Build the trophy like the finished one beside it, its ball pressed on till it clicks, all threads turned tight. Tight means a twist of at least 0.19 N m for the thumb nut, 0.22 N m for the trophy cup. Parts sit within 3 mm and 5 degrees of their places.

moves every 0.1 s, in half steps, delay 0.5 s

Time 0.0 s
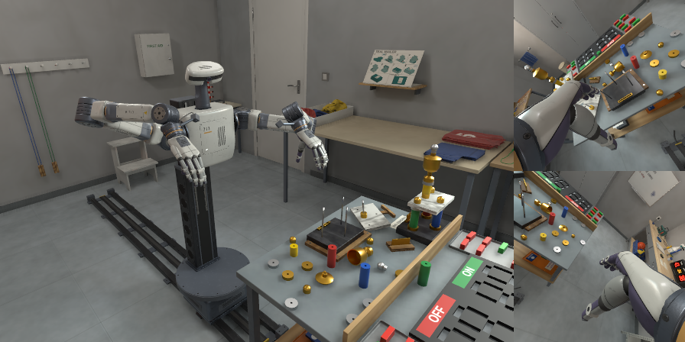C522 R444607503500600500568500426096t515488623i521606624m504606625r487607622l472604602e349560548 L551624567500600500432500574096t515512623i521394624m504394625r487393622l472396602e560610657

hold
R500496500 L500496500
R500490500e500490500 L500488500e500490500
R500478500e500478500 L500478500e500478500
R500468500e500466500 L500468500e500466500
R500458500e500460500 L500458500e500460500
R500450500e501456502 L500450500e499454498
R500450500e501456502 L500450500e499456498
R500456500e500458500 L500458500e500458500
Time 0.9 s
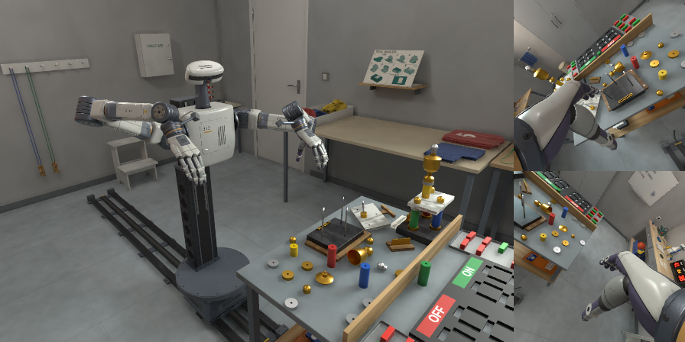C522 R444606503500600500568500426096t515488623i521606624m504606625r487607622l472604602e349560548 L551623567500600500432500574096t515512623i521394624m504394625r487393622l472396602e560609657

R500458500e500458500 L500458500e500458500
R500460500e500458500 L500460500e500458500
R500458500e500458500 L500458500e500458500
R500460500e500460500 L500462500e501460502
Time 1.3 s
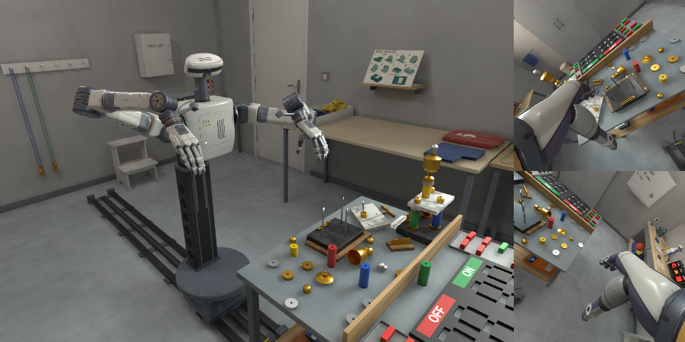C522 R444596503500600500568500426096t515488623i521606624m504606625r487607622l472604602e349551548 L551613567500600500432500574096t515512623i521394624m504394625r487393622l472396602e560600656

R500462500e500460500 L500462500e500460500
R500462500e500460500 L500460500e500462500
R500460500e500460500 L500460500e500460500
R500458500e500460500 L500458500e500460500
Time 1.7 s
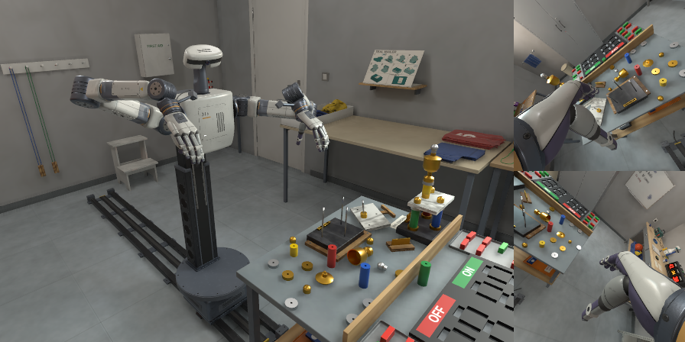C522 R444587503500600500568500426096t515488623i521606624m504606625r487607622l472604602e349542548 L551604567500600500432500574096t515512623i521394624m504394625r487393622l472396602e560591656

R500460500e500460500 L500460500e500460500
R500462500e500460500 L500460500e500460500
R500462500e500460500 L500462500e501460502
R500460500e500460500 L500460500e500460500
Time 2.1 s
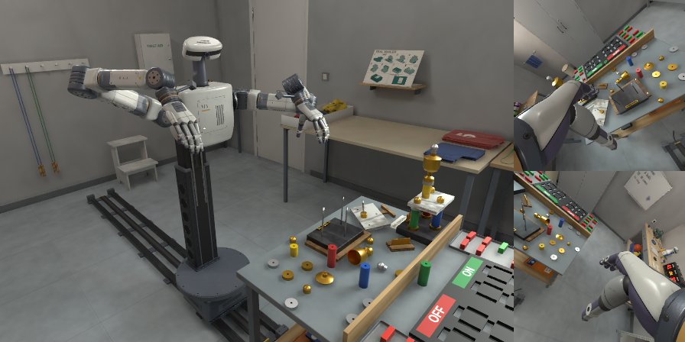C522 R444578503500600500568500426096t515488623i521606624m504606625r487607622l472604602e349534548 L551595567500600500432500574096t515512623i521394624m504394625r487393622l472396602e560583656

R500460500e500460500 L500462500e500462500
R500460500e500460500 L500460500e500460500
R500460500e500462500 L500460500e500460500
R500462500e500462500 L500462500e500462500
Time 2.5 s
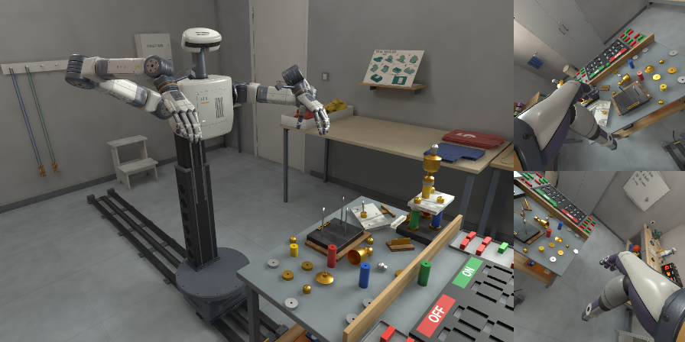C522 R444569503500600500568500426096t515488623i521606624m504606625r487607622l472604602e349525548 L551587567500600500432500574096t515512623i521394624m504394625r487393622l472396602e560574656

R500468500e499464498 L500468500e501466502
R500480500e498470497 L500480500e500472504
R500492500 L500490500
R500498500 L500498500
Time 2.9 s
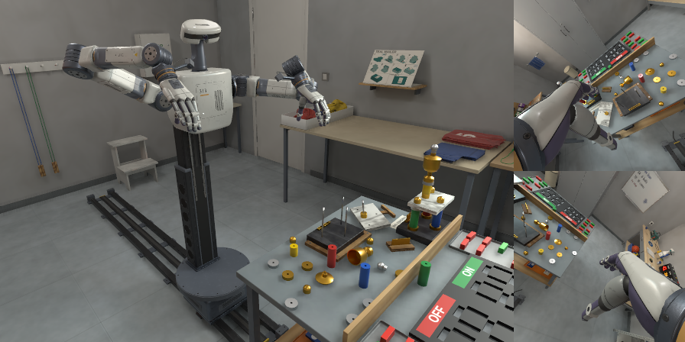C522 R444561503500600500568500426096t515488623i521606624m504606625r487607622l472604602e349516548 L551578567500600500432500574096t515512623i521394624m504394625r487393622l472396602e560566656

hold
hold
hold
hold
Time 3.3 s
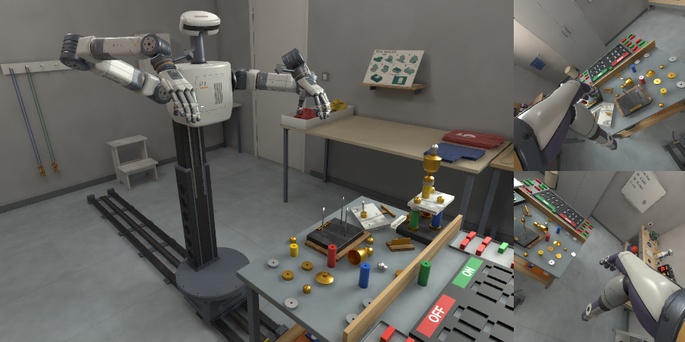C522 R444555503500600500568500426096t515488623i521606624m504606625r487607622l472604602e349509548 L551572567500600500432500574096t515512623i521394624m504394625r487393622l472396602e560558657

B502500496
B508500486
B515500474
B522500463
B527501452
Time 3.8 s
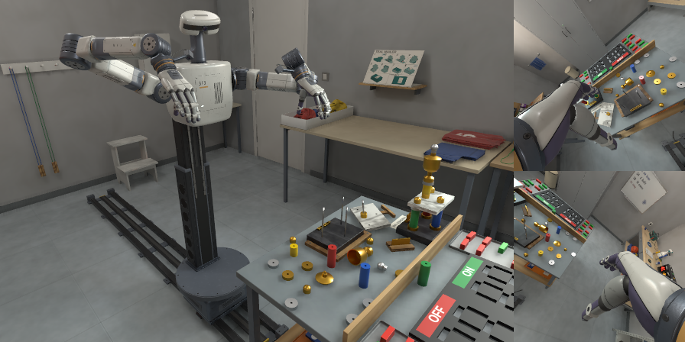C522 R444555503500600500568500426096t515488623i521606624m504606625r487607622l472604602e349509548 L551572567500600500432500574096t515512623i521394624m504394625r487393622l472396602e560558657

B532503444
B538504436
B541506431
B543509425
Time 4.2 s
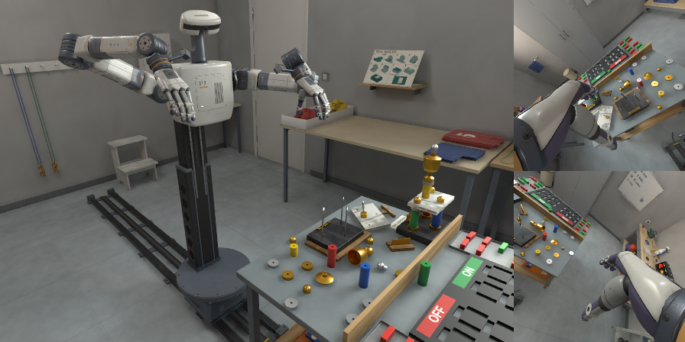C522 R440554501500600500565500424096t515488623i521606624m504606625r487607622l472604602e347509548 L549572561500600500435500576096t515512623i521394624m504394625r487393622l472396602e562558649

B545511422
B544514423
B542517424
B540519425
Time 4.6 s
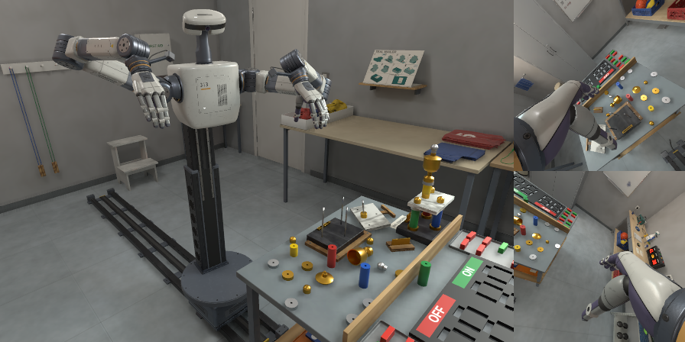C522 R424555490500600500551500414096t515488623i521606624m504606625r487607622l472604602e340509553 L542572531500600500449500586096t515512623i521394624m504394625r487393622l472396602e569558617

B536519431
B531519437
B526518444
B521516453
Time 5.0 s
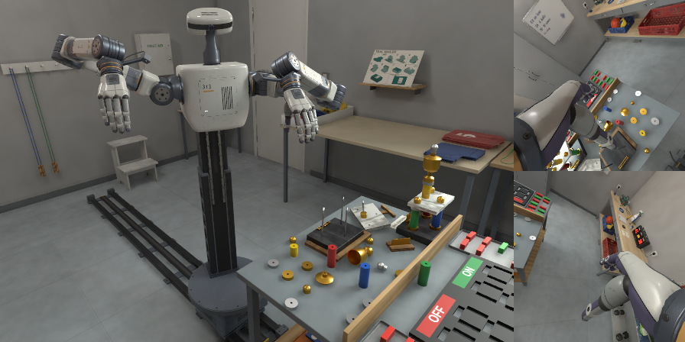C522 R402555482500600500530500405096t515488623i521606624m504606625r487607622l472604602e335509563 L526572495500600500470500595096t515512623i521394624m504394625r487393622l472396602e573558573

B515513465
B510509476
B506504487
hold
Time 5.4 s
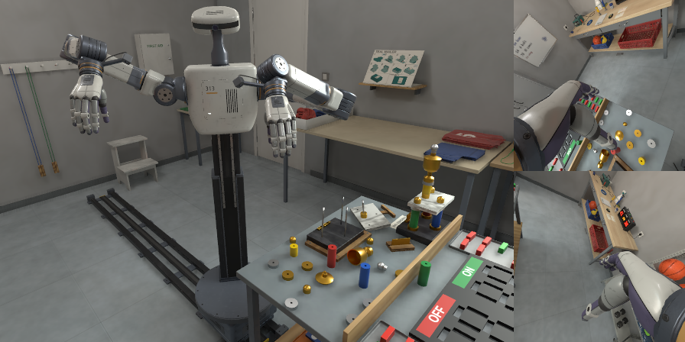C522 R385555482500600500509500400096t515488623i521606624m504606625r487607622l472604602e336509576 L509572469500600500491500600096t515512623i521394624m504394625r487393622l472396602e570558535

hold
hold
hold
hold
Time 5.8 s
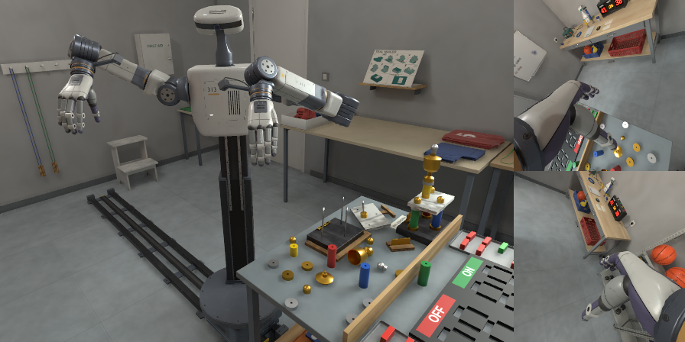C522 R377555485500600500498500400096t515488623i521606624m504606625r487607622l472604602e338509584 L498572457500600500502500600096t515512623i521394624m504394625r487393622l472396602e567558516

hold
hold
hold
hold
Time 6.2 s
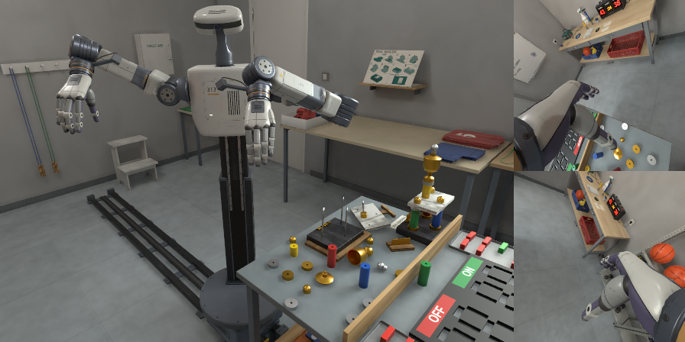C522 R375555485500600500497500400096t515488623i521606624m504606625r487607622l472604602e338509584 L497572457500600500503500600096t515512623i521394624m504394625r487393622l472396602e566558515

hold
hold
Li499500500m500507500r500502500
Li497500500m500533494r500520501l501508504
